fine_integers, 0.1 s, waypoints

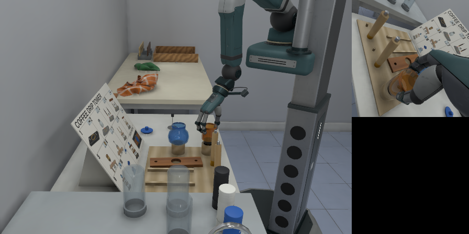R 173 391 117, 0 0 -100, 32 95 0, 48, tips 16 14 124, 24 77 125, 6 77 125. Base. Camera -342 1360 600, 53 -76 -37, -82 -58 2
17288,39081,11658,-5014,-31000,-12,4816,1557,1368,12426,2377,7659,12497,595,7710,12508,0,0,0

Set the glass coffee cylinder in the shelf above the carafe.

17767,38948,13588,-4987,-30982,-21,3356,1647,3455,12099,2282,6607,12312,566,6542,12219,1,0,-2
